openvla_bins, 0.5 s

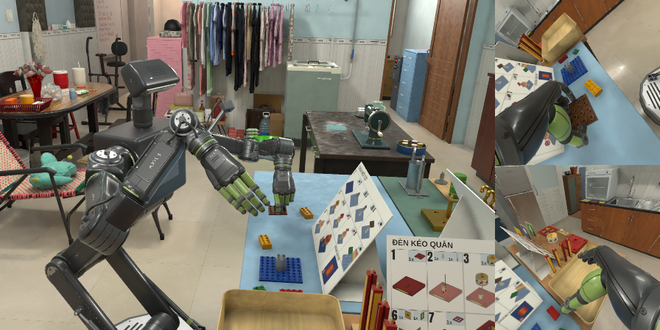R 17 64 986, 60 67 44, 30 32 -90, 96, tips 15 -12 123, 21 106 124, 4 106 125, -13 107 122, -28 104 102. L 104 156 1517, -3 94 35, 2 -35 94, 35, tips 16 -12 112, 15 -81 112, 6 -44 63, -11 -43 57, -22 -42 52. Base. Camera 739, 3 -94 -33

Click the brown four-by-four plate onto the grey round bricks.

128 128 128 128 128 128 255 128 128 128 128 128 128 128 128 128 128 128 128 128 128 128 126 158 41 128 130 128 54 128 128 128 128 128 128 128 128 128 128 128 128 128 128 128 128 128 128
